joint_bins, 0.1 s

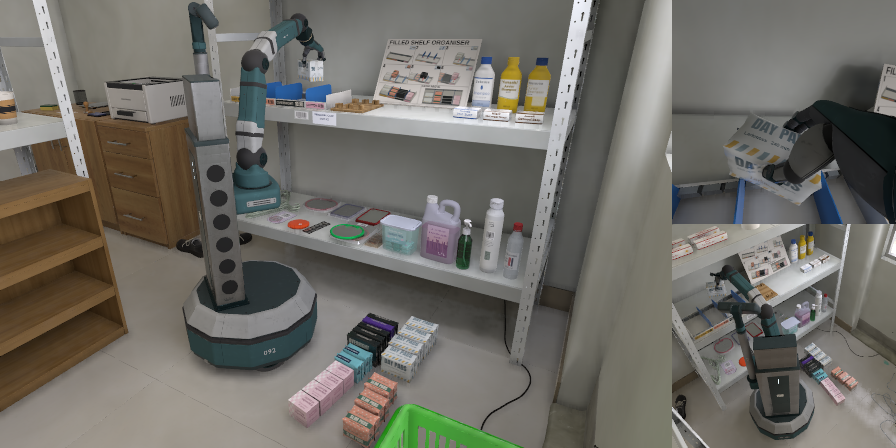R joints -41 6 68 60 44, 461 391 1103, -6 50 -87, 99 13 0, 50, tips 15 13 125, 21 78 125, 4 79 126. Torso joints 322. Base. Camera -311 -1660 1253, 36 84 -40, 92 -40 -1

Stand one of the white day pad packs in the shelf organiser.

119 127 129 127 129 87 128 127 128 128 128 128 128 128 128 128 128 128 128
